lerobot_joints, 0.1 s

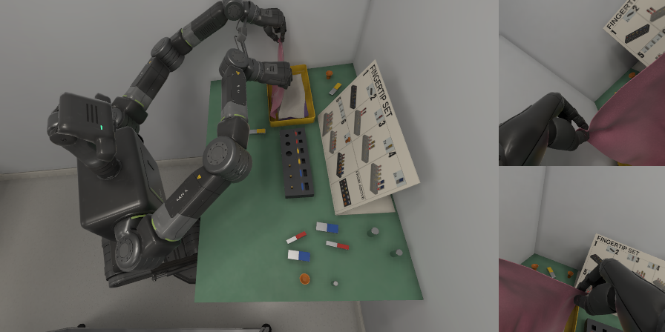R joints 117 -11 -95 58 56 -82 103, 643 143 211, 37 18 -91, 86 -43 26, 0, tips 14 40 125, 20 52 126, 6 45 63, -10 43 56, -22 41 51. L joints 104 45 -70 61 81 -59 -10, 719 340 218, 31 4 -95, -88 39 -27, 0, tips 12 -38 125, 17 -52 126, 6 -45 63, -10 -43 56, -22 -42 51. Torso joints 200. Base. Camera 366 -441 846, 5 46 -89, 92 -38 -14
{"right_j1.pos": 117.3, "right_j2.pos": -11.3, "right_j3.pos": -94.6, "right_j4.pos": 58.4, "right_j5.pos": 56.2, "right_j6.pos": -81.5, "right_j7.pos": 103.0, "right_grip.pos": 0, "right_thumb_x.pos": 14.2, "right_thumb_y.pos": 39.9, "right_thumb_z.pos": 125.0, "right_index_x.pos": 19.7, "right_index_y.pos": 51.8, "right_index_z.pos": 126.0, "right_middle_x.pos": 6.3, "right_middle_y.pos": 45.0, "right_middle_z.pos": 62.5, "right_ring_x.pos": -10.5, "right_ring_y.pos": 43.0, "right_ring_z.pos": 55.8, "right_little_x.pos": -21.8, "right_little_y.pos": 41.5, "right_little_z.pos": 51.0, "left_j1.pos": 103.8, "left_j2.pos": 44.7, "left_j3.pos": -70.2, "left_j4.pos": 61.3, "left_j5.pos": 80.6, "left_j6.pos": -59.2, "left_j7.pos": -9.9, "left_grip.pos": 0, "left_thumb_x.pos": 12.4, "left_thumb_y.pos": -38.4, "left_thumb_z.pos": 124.8, "left_index_x.pos": 16.8, "left_index_y.pos": -51.8, "left_index_z.pos": 125.7, "left_middle_x.pos": 6.2, "left_middle_y.pos": -44.7, "left_middle_z.pos": 62.8, "left_ring_x.pos": -10.1, "left_ring_y.pos": -43.4, "left_ring_z.pos": 55.6, "left_little_x.pos": -21.9, "left_little_y.pos": -41.7, "left_little_z.pos": 50.7, "t1.pos": 199.9, "forward.pos": 0.0, "left.pos": 0.0, "turn_left.pos": 0.0}

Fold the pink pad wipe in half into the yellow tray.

{"right_j1.pos": 116.4, "right_j2.pos": -11.2, "right_j3.pos": -94.2, "right_j4.pos": 56.4, "right_j5.pos": 56.5, "right_j6.pos": -80.0, "right_j7.pos": 101.0, "right_grip.pos": 0, "right_thumb_x.pos": 16.7, "right_thumb_y.pos": 55.6, "right_thumb_z.pos": 119.7, "right_index_x.pos": 19.8, "right_index_y.pos": 36.8, "right_index_z.pos": 120.3, "right_middle_x.pos": 6.3, "right_middle_y.pos": 44.8, "right_middle_z.pos": 63.1, "right_ring_x.pos": -10.7, "right_ring_y.pos": 43.4, "right_ring_z.pos": 55.6, "right_little_x.pos": -21.3, "right_little_y.pos": 41.5, "right_little_z.pos": 51.0, "left_j1.pos": 103.9, "left_j2.pos": 42.4, "left_j3.pos": -70.5, "left_j4.pos": 58.1, "left_j5.pos": 80.4, "left_j6.pos": -59.4, "left_j7.pos": -11.3, "left_grip.pos": 0, "left_thumb_x.pos": 16.5, "left_thumb_y.pos": -56.2, "left_thumb_z.pos": 118.5, "left_index_x.pos": 19.7, "left_index_y.pos": -35.1, "left_index_z.pos": 118.8, "left_middle_x.pos": 6.2, "left_middle_y.pos": -44.4, "left_middle_z.pos": 62.9, "left_ring_x.pos": -10.4, "left_ring_y.pos": -43.0, "left_ring_z.pos": 55.6, "left_little_x.pos": -21.5, "left_little_y.pos": -41.7, "left_little_z.pos": 50.7, "t1.pos": 199.9, "forward.pos": 0.0, "left.pos": 0.0, "turn_left.pos": 0.0}
